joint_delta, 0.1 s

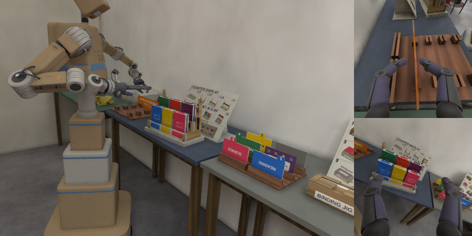R joints -48 30 42 139 -40 10 115, 305 -305 288, 81 55 -20, 58 -74 35, 126, tips 0 -74 146, 0 74 147. L joints 55 68 -92 37 -44 74 104, 351 527 135, 40 -71 -57, -87 -49 0, 26, tips 0 22 146, 0 -21 146. Torso joints 588. Base. Camera 300 -1518 506, 15 95 -28, 99 -15 5

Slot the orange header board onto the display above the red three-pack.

R501501499499500499500500i500500500 L485494530508491477496500t500500500i500500500 B500500500
